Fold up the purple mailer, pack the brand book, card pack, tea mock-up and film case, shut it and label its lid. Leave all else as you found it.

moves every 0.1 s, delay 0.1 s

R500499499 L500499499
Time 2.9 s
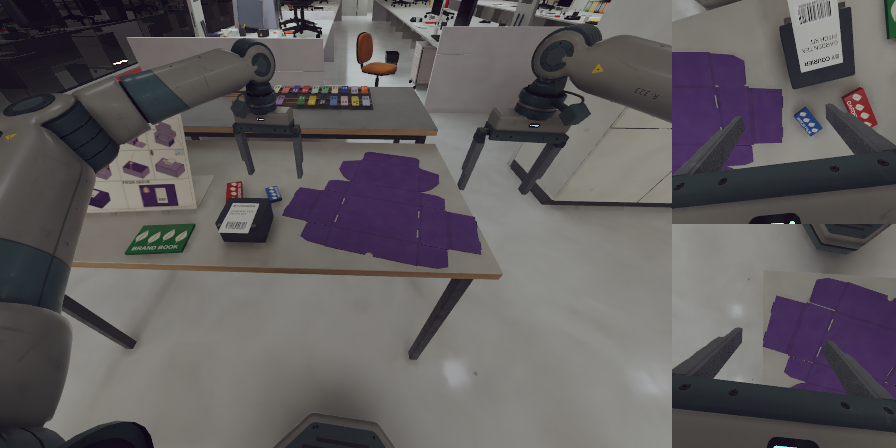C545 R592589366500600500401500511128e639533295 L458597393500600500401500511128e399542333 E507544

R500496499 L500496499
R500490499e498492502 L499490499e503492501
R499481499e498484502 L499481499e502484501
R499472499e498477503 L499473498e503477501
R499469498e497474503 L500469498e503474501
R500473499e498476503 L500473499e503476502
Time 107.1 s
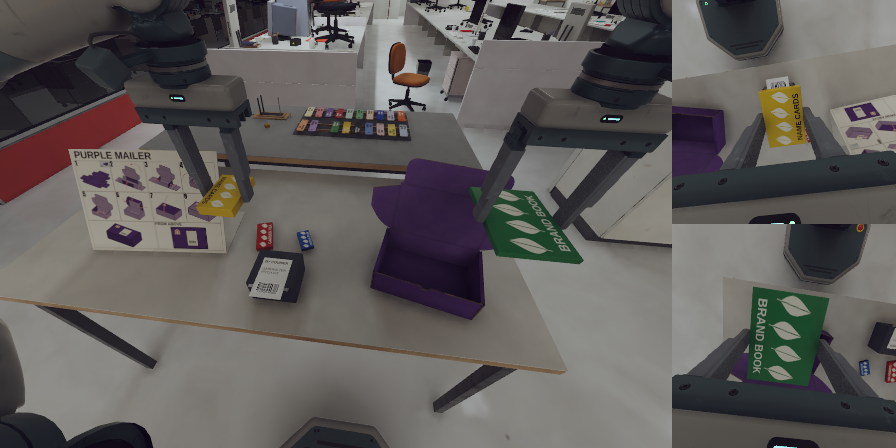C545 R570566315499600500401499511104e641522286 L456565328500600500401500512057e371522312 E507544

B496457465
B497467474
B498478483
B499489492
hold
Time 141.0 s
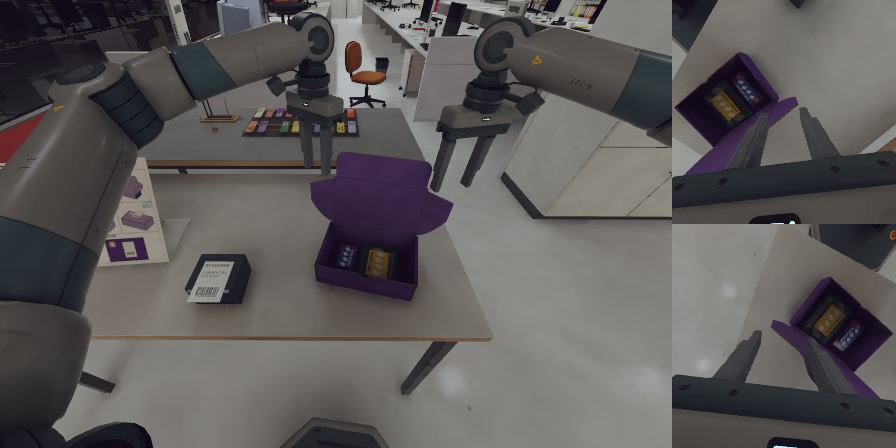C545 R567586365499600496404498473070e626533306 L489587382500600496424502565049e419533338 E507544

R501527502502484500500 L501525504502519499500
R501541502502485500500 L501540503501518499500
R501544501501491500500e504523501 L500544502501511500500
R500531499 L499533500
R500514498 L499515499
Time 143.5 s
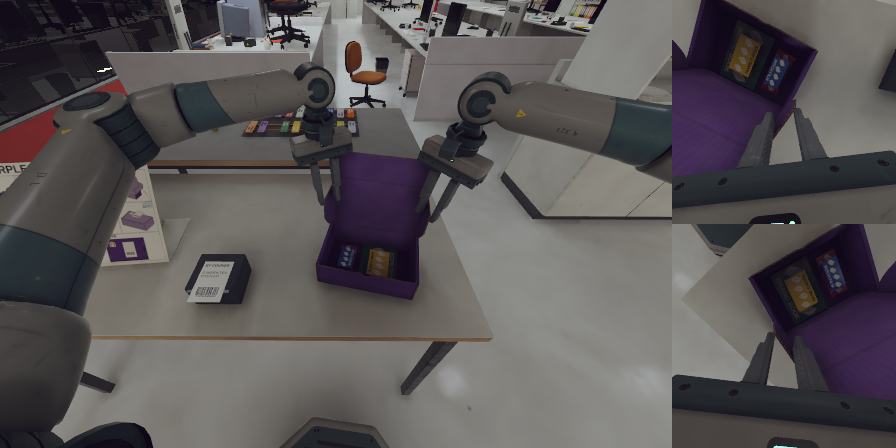C545 R555603358489599501439492579030e630541305 L497603371510599496411507456032e413543338 E507544

R487497504495542507490e498497501 L512497497492459496500
R491497504496534506500e500500500 L508497499493466497500
R498498502498521504500e501500499 L502497501496478498500
R502498500499510502503
L495498501499495499500
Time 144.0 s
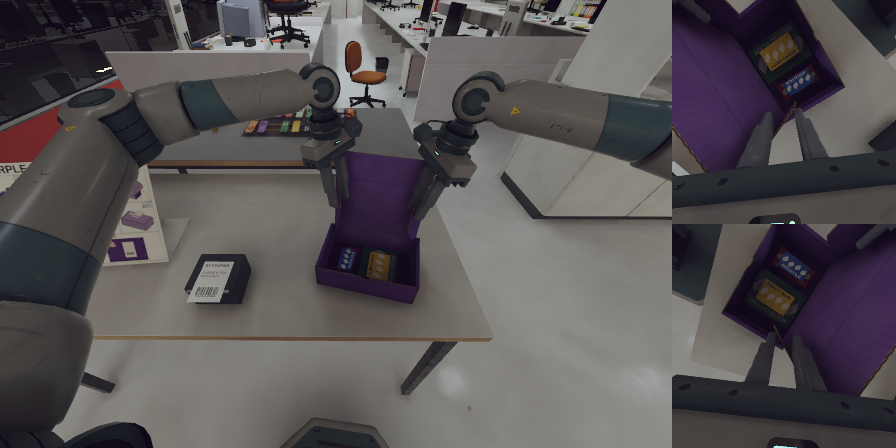C545 R549602359483598501482495598026e628539306 L503602370516599494440505420033e415542338 E507544

hold
R504499499
R500499499500500500500 L500499499500500500500
hold
hold
hold
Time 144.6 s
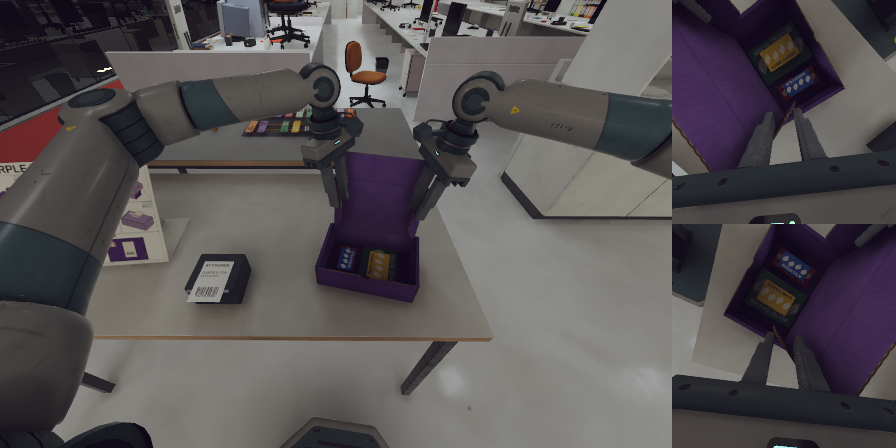C545 R549602359483599501482496598031e628539306 L503602370516599493441504420030e415542338 E507544

hold
R502498499501502501500 L496498501500498499500
R504498499501501501500 L492498502501499498500
R509499496503488499500 L487498503503512499500
R515501494504473496500 L481500503506527501500
R520502494505462494500 L478501504507538503500
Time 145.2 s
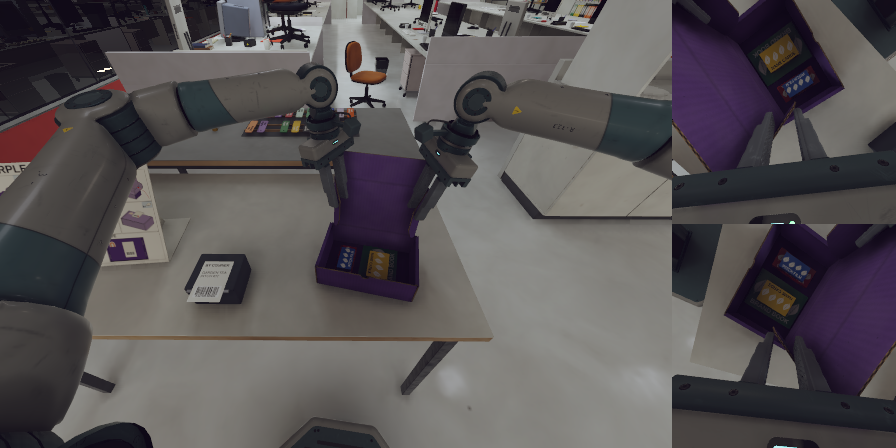C545 R549602359482598502478494597032e629539306 L502602370517598494437506422031e413542338 E507544

R521502495505459494500 L478501505507541503500
R521501497504458494500e503501497 L480500507506542503500e498499500
R520500499503460495500 L482500508506540503500
R514499500502473496500 L487499507504527502500
L492499503502513501500
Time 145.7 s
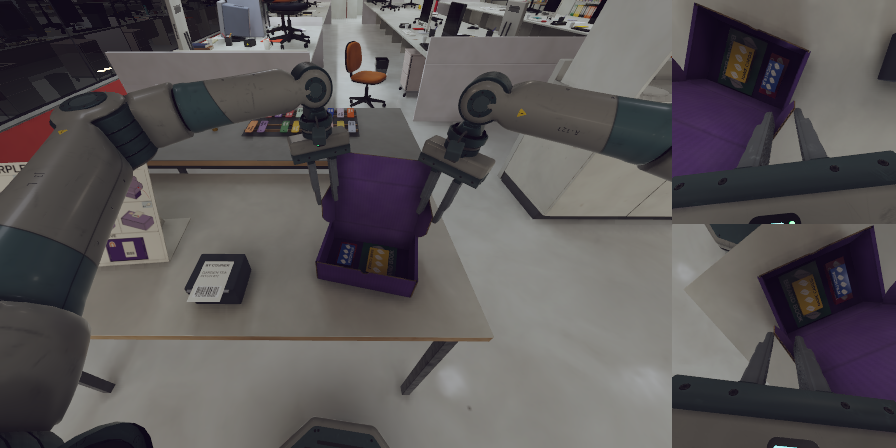C545 R557603358491600500424493564032e630540305 L494603372509600496403507476032e412542338 E507544

R503499499501497500500 L496499501
hold
hold
R506495502502489498540 L494495504503511501540
R510489504504477496540 L491489507505522502540
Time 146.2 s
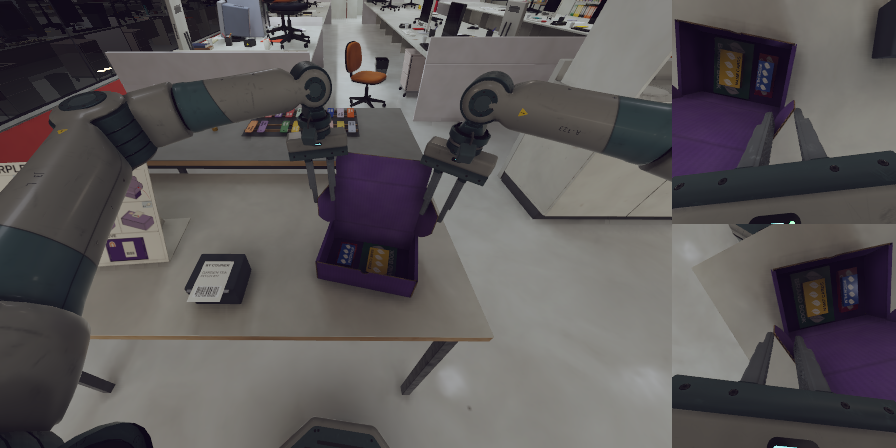C545 R559603358492600499416494555032e630540304 L493603373507600496401507488031e412542338 E507544

R511476505506472497540 L490475508506527500540
R509466502506475500540 L492465505505523496540
R505464497507485511538 L493464499501514486500
R502469492508495523500 L495471493496505476500
R501478490508502531500e545522456 L495478491493498469500e449524481
